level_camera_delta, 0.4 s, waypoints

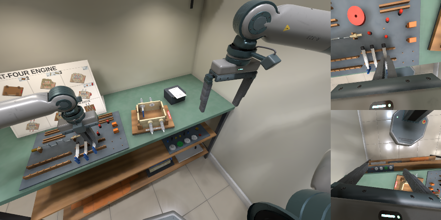R 202 304 351, 0 100 0, -97 0 -23, 128. L -342 517 329, 0 100 0, 90 0 43, 8. Base. Head -13 43. Camera 577, 0 68 73, 100 0 0

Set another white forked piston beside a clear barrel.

R501501501 L624443589500512500492 B500500500
